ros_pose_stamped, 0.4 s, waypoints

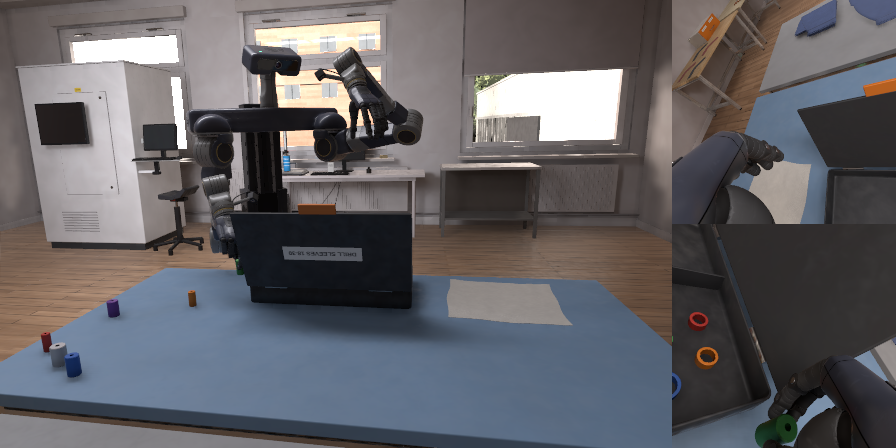R 379 -212 101, 0 0 -100, 99 14 0, 16, tips 16 30 124, 24 61 125, 6 62 125, -10 42 56, -22 42 51. L 466 136 444, 0 0 -100, -100 0 0, 96, tips 15 12 123, 21 -106 124, 4 -106 125, -13 -107 122, -28 -104 102. Base. Camera 1601 -458 470, -89 40 -21, 41 91 -3
right_pose: {position: {x: 0.3790, y: -0.2118, z: 0.1010}, orientation: {x: -0.655, y: -0.755, z: 0.001, w: 0.000}}
right_gripper: {position: 0.0162}
right_thumb: {thumb_x: 0.0160, thumb_y: 0.0300, thumb_z: 0.1242}
right_index: {index_x: 0.0245, index_y: 0.0608, index_z: 0.1252}
right_middle: {middle_x: 0.0059, middle_y: 0.0615, middle_z: 0.1248}
right_ring: {ring_x: -0.0101, ring_y: 0.0422, ring_z: 0.0562}
right_little: {little_x: -0.0220, little_y: 0.0422, little_z: 0.0509}
left_pose: {position: {x: 0.4661, y: 0.1361, z: 0.4437}, orientation: {x: 0.707, y: -0.707, z: -0.001, w: 0.001}}
left_gripper: {position: 0.0960}
left_thumb: {thumb_x: 0.0150, thumb_y: 0.0120, thumb_z: 0.1231}
left_index: {index_x: 0.0211, index_y: -0.1057, index_z: 0.1242}
left_middle: {middle_x: 0.0040, middle_y: -0.1062, middle_z: 0.1253}
left_ring: {ring_x: -0.0126, ring_y: -0.1069, ring_z: 0.1215}
left_little: {little_x: -0.0282, little_y: -0.1044, little_z: 0.1022}
base: {forward: 0.0000, left: 0.0000, turn_left: 0.000}

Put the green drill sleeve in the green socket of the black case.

right_pose: {position: {x: 0.4041, y: -0.0488, z: 0.0918}, orientation: {x: -0.630, y: -0.776, z: -0.002, w: -0.001}}
right_gripper: {position: 0.0024}
right_thumb: {thumb_x: 0.0180, thumb_y: 0.0447, thumb_z: 0.1201}
right_index: {index_x: 0.0228, index_y: 0.0529, index_z: 0.1226}
right_middle: {middle_x: 0.0057, middle_y: 0.0549, middle_z: 0.1221}
right_ring: {ring_x: -0.0105, ring_y: 0.0417, ring_z: 0.0568}
right_little: {little_x: -0.0217, little_y: 0.0422, little_z: 0.0508}
left_pose: {position: {x: 0.4665, y: 0.1357, z: 0.4436}, orientation: {x: 0.707, y: -0.707, z: -0.001, w: 0.000}}
base: {forward: 0.0000, left: -0.0001, turn_left: 0.000}
